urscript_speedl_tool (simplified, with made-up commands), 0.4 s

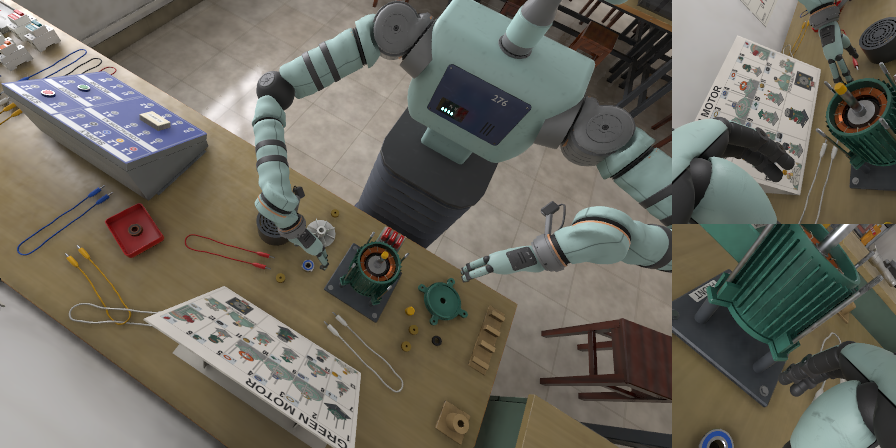R 50 782 296, 1 100 1, 80 0 -60, 77, tips 13 -5 105, 20 84 106, 6 84 105. L 380 571 197, 0 100 1, 97 0 24, 54, tips 13 -6 104, 20 -72 105, 6 -73 105. Base. Camera 1659, 13 89 44, 99 -15 0

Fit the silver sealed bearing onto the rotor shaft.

right: speedl(in_tool([-0.001, 0.001, 0.144, 0.00, 0.00, 0.00]), a=5)
right: rq_move(12)
right: set_thumb([0.000, 0.000, 0.000])
right: set_index([0.000, 0.000, 0.000])
right: set_middle([0.000, 0.000, 0.000])
left: speedl(in_tool([0.000, 0.000, 0.000, 0.00, 0.00, 0.00]), a=5)
left: rq_move(82)
left: set_thumb([0.000, 0.000, 0.000])
left: set_index([0.000, 0.000, 0.000])
left: set_middle([0.000, 0.000, 0.000])
set_base([0.000, 0.000, 0.000])
